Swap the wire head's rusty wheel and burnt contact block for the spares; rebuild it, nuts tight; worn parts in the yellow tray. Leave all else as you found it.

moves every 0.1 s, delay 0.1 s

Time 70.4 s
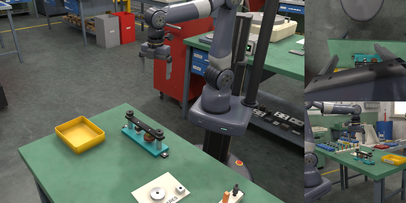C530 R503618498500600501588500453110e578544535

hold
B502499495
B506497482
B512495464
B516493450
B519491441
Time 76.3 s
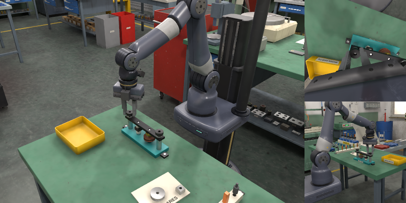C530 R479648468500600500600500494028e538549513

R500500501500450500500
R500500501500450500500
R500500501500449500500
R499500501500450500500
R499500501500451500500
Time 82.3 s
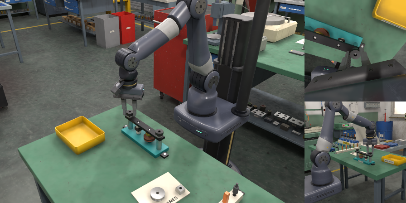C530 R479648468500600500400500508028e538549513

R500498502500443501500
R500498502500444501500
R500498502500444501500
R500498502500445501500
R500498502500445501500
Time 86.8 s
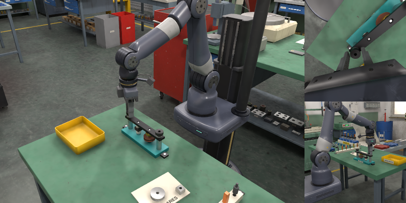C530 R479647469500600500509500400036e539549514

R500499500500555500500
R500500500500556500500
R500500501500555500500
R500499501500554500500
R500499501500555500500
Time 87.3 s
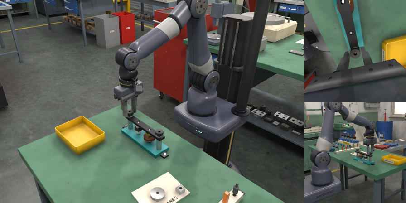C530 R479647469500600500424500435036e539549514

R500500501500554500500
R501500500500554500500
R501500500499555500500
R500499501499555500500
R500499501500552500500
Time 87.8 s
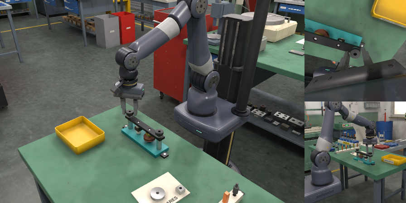C530 R479647469500600500409500543036e539549514

R500500500500531500500
R500500500500511500500
hold
R500499501500500500464
hold
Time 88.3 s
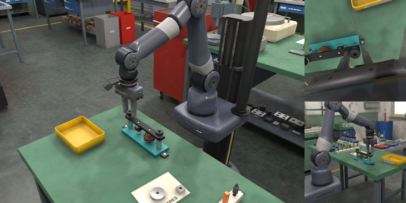C530 R479647468500600500425500566035e539549514

hold
hold
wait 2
R500500501500476500500
R500499501500453500500
R500499501500445500500
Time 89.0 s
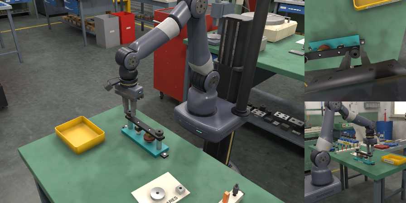C530 R479647468500600500411500546028e539549514

R500499501500446500500
R500499501500444500500
R500500501500444500500
R500500501500446501500
R500499501500444501500
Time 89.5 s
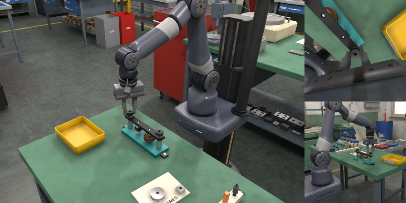C530 R479647468500600500410500456028e539549514

R500499501500444500500
R500499501500444500500
R500499501499445500500
R500499501500445500500
R500499501500444500500
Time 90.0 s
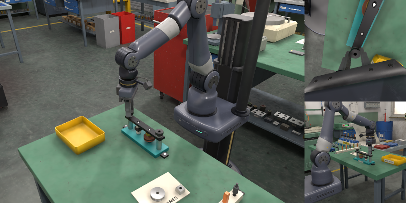C530 R479647468500600500493500400028e539549514

R500499501500446500500
R500499502500446500500
R500499502500444500500
R500499502500445500500
R500499502500444500500
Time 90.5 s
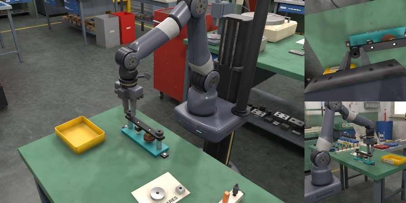C530 R479647468500600500588500453028e539549514

R500499502500444500500
R500499502500445500500
R500499502500446500500
R500499502500445500500
R500499502500445500500
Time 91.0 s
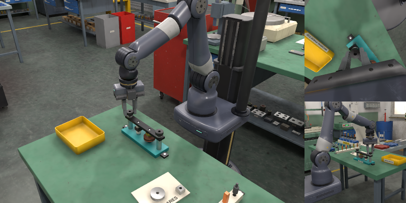C530 R479647468500600500585500553028e539549514

R500499502500444500500
R500499502500445500500
R500499502500445500500
R500499502500444500500
R500499502500449500510
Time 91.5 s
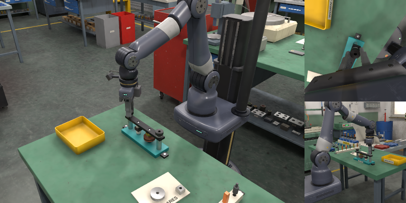C530 R479647468500600500496500600028e539549514

R500499501500468500508
R500500501500489500500
hold
R500500501500504500500
R500499500500524500500
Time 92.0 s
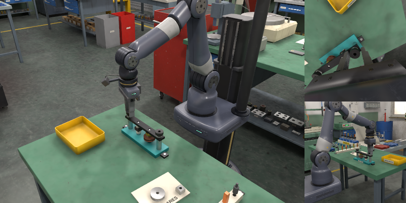C530 R479647469500600500458500591036e539549514

R500499500500545500500
R500500501500554500500
R500500501500555500500
R501499500500554500500
R501499500500556500500
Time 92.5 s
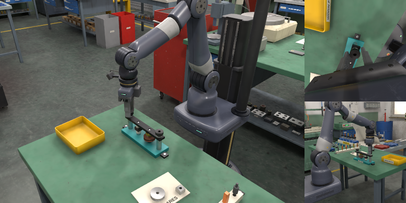C530 R478647469500600500532500595036e539549514

R500500501500555500500
R500500501500554500500
R500500501500556500500
R500499500500555500500
R500499500500555500500
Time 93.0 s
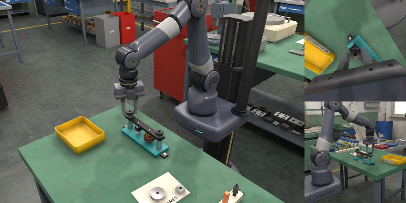C530 R479647469500600500598500519036e539549514

R500500501500555500500
R501500501499556500500
R501499500499555500500
R500499500500555499500
R500500501500555499500
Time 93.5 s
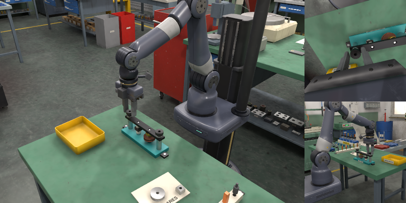C530 R479647469499600500566500425036e539549514

R500500501500555500500
R500499501500554500500
R500499500500555500500
R500500500500556500500
R500500501500555500500
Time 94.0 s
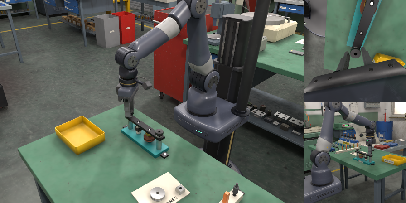C530 R479647469500600500467500406036e539549514

R500500501500554500500
R501499501500554500500
R501499500500556500500
R500500500500555500500
R500500501500555500500
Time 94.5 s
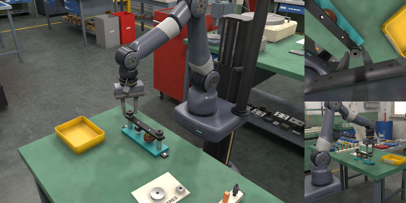C530 R479647469500600500402500481036e539549514

R500499501500556500500
R500499501500552500500
R500500500500531500500
R500500500500511500500
hold
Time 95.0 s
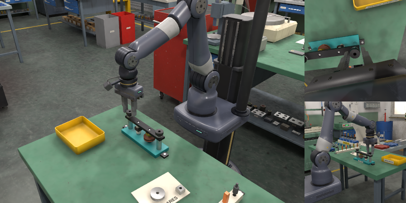C530 R479647469500600500424500565036e539549514

R501499501500500500464
hold
R500500501
hold
hold
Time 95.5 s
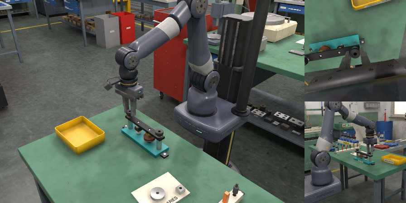C530 R479647468500600500425500566028e539549514

hold
R500500501500476500500
R500500501500453500500
R500500501500445500500
R500500501500446500500
R500500501499444500500
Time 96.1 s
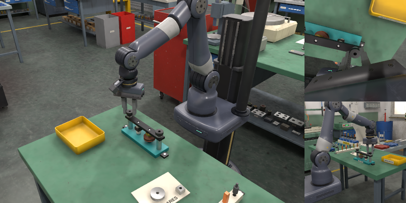C530 R479647469500600501400500507028e539549514

R500500501499445500500
R500500501500445500500
R500500501500444500500
R501500501500445500500
R501500501500446501500
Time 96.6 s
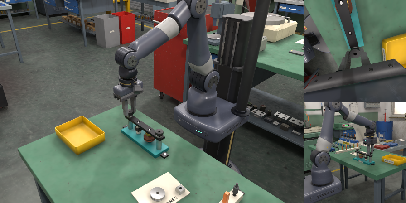C530 R478647468500600500437500423028e539549514

R501500501500446500500
R501500501500444500500
R501500501500445500500
R501500502500444500500
R501500502500445500500
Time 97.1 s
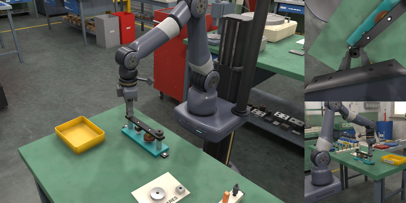C530 R478647468500600500544500410028e539549514

R501500502500445500500
R501500502500445500500
R501500502500445500500
R500500502500444500500
R500500502500446500500
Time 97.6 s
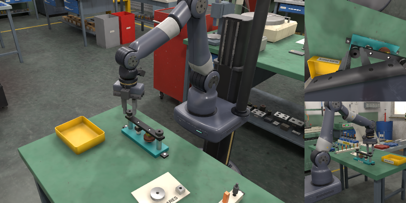C530 R479647468500600500600500494028e539549514

R500500502500445500500
R500500502500445500500
R500500502500445501500
R500500502500444501500
R500500502500444500500
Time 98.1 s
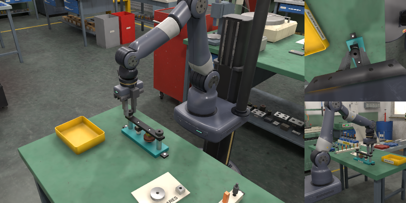C530 R479647468500600500556500583028e539549514

R499500502500444500500
R499500502500445501500
R499500502500449501510
R499500501500468500508
hold
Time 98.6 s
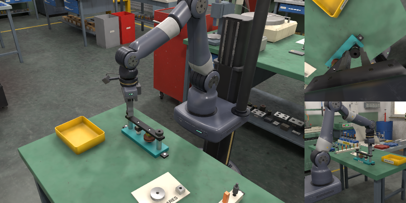C530 R479647468500600500468500595030e539549514

hold
R500499501500504501500
R501499501500523501500
R501500500500544500500
R500500500500554500500
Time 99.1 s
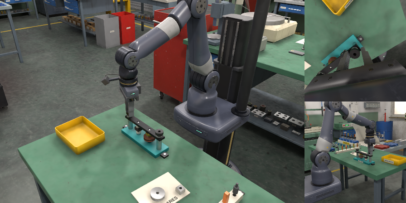C530 R479647469500600501472499596036e539549514

R500499501500555500500
R500499501499555500500
R500500501500555500500
R500500500500555500500
R500500500500556500500
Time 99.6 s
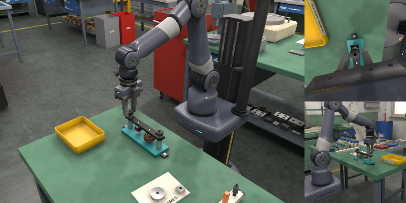C530 R479647469500600500575500566036e539549514

R501499501500555500500
R501499501500554500500
R500500500500555500500
R500500500500556500500
R500500501499555500500
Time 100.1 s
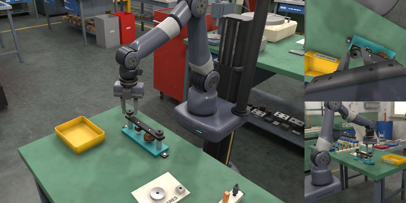C530 R479647468500600501594501467036e539549514

R500499501499554500500
R500499501500555499500
R500500500500555499500
R500500500500556500500
R500499501500555500500
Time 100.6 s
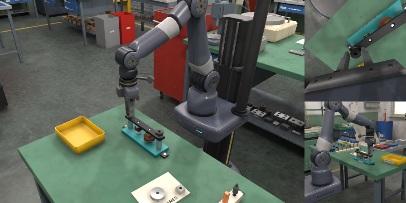C530 R478647468500600500520500402036e539549514

R501499501500556500500
R501500501500555500500
R500500500500554500500
R500500500500554500500
R500500501500556500500
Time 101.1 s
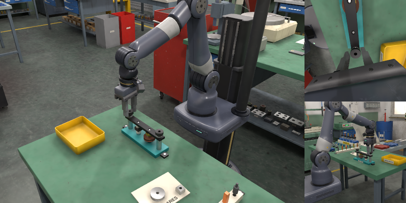C530 R479647468500600500425500434036e539549514

R500499501500555500500
R500499501500554500500
R500499500500555500500
R500500500500556500500
R501500501500551500500
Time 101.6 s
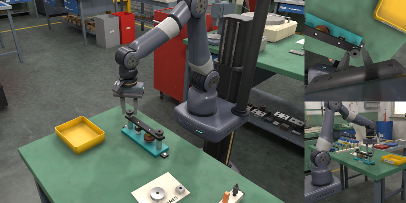C530 R478647468500600500405500532036e539549514

R501500501500532500500
R500499501500511500500
R500499500500502500500
R500500500500500500464
hold
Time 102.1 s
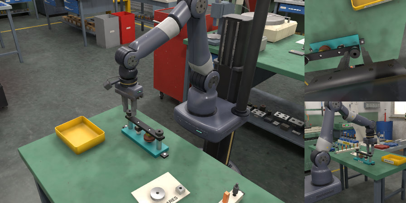C530 R479647469500600500425500566036e539549514

hold
hold
hold
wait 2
R500499501500477501500
R500499501500453501500
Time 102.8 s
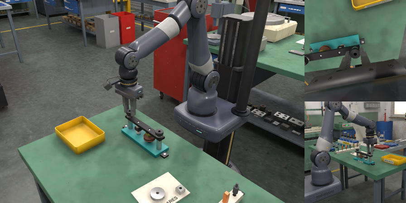C530 R479647468500600500422500562028e539549514

R500498501500446500500
R500498501500445500500
R500498501500445500500
R500497501500445500500
R500497501500446500500
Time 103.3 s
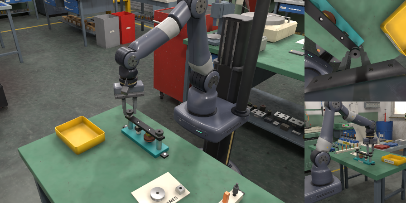C530 R479647468500600501407500465028e539549514

R500497501500446500500
R500497501499445500500
R500497501499444500500
R500497501500445500500
R500497501500445501500
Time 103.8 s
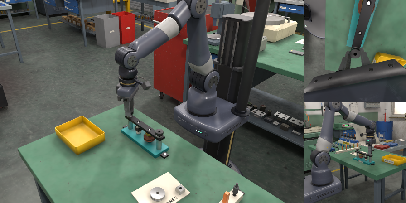C530 R479647468500600500483500401028e539549514

R501497501500445501500
R501497501500445500500
R501497502500446500500
R500497502500444500500
R500497502500444500500
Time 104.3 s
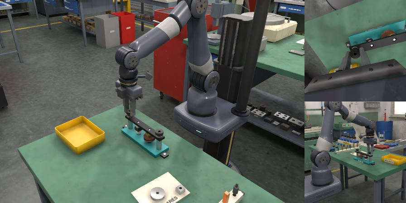C530 R479647468500600500577500436028e539549514

R500497502500446500500
R500497502500444500500
R500497502500445500500
R500497502500445500500
R500497502500444500500
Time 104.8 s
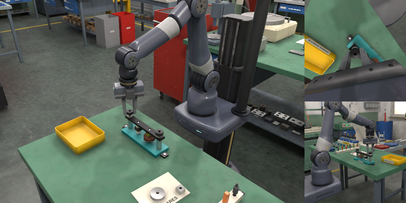C530 R479646468500600500590500544028e539549514

R500497502500444500500
R500497502500444500500
R500497502500446500500
R500497502500445500500
R500497502500445500500
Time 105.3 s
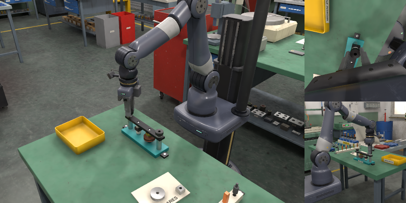C530 R479646468500600500517500599028e539549514

R500498501500448500500
R500499501500468500500
hold
R500500501
hold
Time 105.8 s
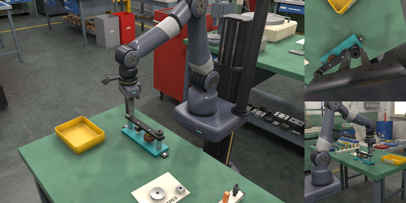C530 R479646468500600500458500591028e539549514

hold
hold
R500500501
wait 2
R500495501
R500490504500503500500
R501490516500512500500
R503494529500522500500
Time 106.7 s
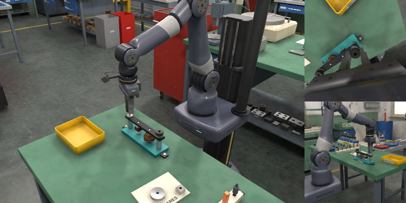C530 R478643470500600500462500593028e540548515

R504501536500532500500
R503509538500539500500
R502519535500543500500
R503527528501544500500
R502535520501543500500
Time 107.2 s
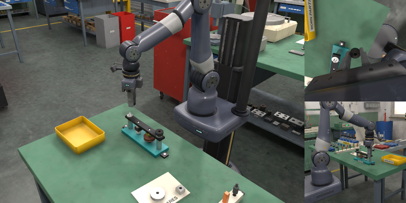C530 R480651490500600500538500592028e544546522

R501538512500538500500
R500535506500527500500
R500527503500515501500
R500517501500506501500
R501509500500502500500
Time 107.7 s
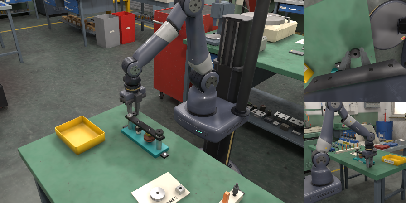C530 R480667493500600500573500568028e536549519

R500503500
hold
hold
R500500500
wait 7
R500500500500500500512
hold
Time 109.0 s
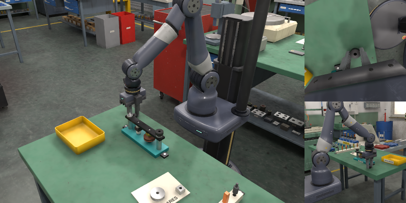C530 R480668493500600500574500568028e535549519

hold
hold
R500498501
R501492501
R501484500500502500500
